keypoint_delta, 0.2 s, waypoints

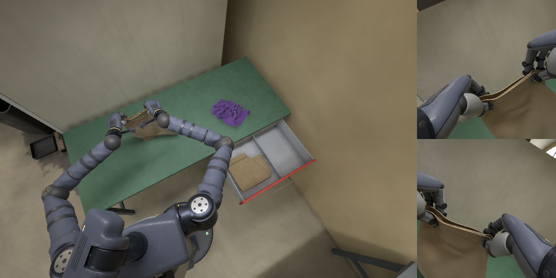R -329 940 563, -40 88 28, -38 -43 82, 0, tips 15 45 122, 22 59 127, 4 57 126, -13 49 122, -28 52 109. L -447 944 507, 7 86 50, 39 43 -81, 0, tips 15 -37 126, 21 -52 126, 3 -51 127, -13 -47 121, -28 -49 109. Base. Camera 2183, 1 92 38, 100 -1 0

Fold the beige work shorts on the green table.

R492508479502501499502502499t506534478i498473487m501487493r500500500l500500500 L494511478498499501499498501t507452471i497526487m502515491r500499500l500499500 B501500500
